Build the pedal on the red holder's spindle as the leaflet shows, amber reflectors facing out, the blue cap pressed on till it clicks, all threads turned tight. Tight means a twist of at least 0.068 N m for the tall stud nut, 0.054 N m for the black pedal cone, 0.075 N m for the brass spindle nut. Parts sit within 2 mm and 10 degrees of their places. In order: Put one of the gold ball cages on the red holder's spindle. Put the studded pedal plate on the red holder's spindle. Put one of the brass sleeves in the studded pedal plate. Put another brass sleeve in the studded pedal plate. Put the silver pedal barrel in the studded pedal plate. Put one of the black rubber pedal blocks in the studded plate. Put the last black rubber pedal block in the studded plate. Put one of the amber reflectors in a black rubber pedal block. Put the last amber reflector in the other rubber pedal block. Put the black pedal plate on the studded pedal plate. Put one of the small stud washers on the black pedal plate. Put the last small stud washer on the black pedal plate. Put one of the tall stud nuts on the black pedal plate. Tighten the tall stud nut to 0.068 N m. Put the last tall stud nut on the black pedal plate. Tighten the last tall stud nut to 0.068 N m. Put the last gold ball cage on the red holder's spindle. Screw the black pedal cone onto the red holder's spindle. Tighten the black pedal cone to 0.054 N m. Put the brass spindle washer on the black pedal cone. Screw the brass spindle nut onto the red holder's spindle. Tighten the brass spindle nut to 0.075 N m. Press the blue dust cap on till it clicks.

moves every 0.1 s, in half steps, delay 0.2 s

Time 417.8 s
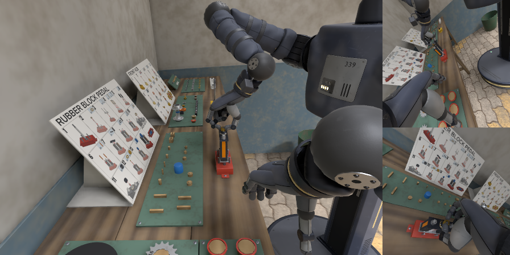C525 R519582413500600500402500519005t519533607i519561607m507545563r490543556l478542551e523500481 L534579323499600500521500402096t515512623i521394624m504394625r487393622l472396602e605566293

R498500499500396500500e524518609
R498498499497400501500
R498498499497410501500m500499503r500498502l500499502e528514576
R498500499498420499500i499501500m500499506r500499504l501497503e525494544
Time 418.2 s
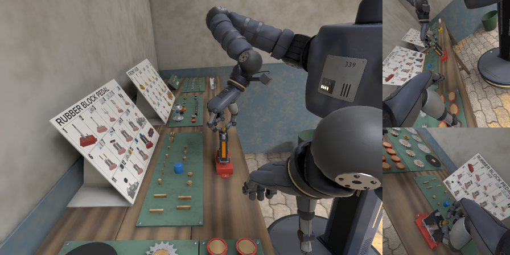C525 R519582413501600501416501445007t518532606i519561607m507545563r490543556l478542551e528504503 L534579323499600500521500402096t515512623i521394624m504394625r487393622l472396602e605566293

R498498499498438499500l501498505
R498496499497470501500m500500506r500500502
Rt500500501i500501501m500499505r500499505l500500503
Rr500499505
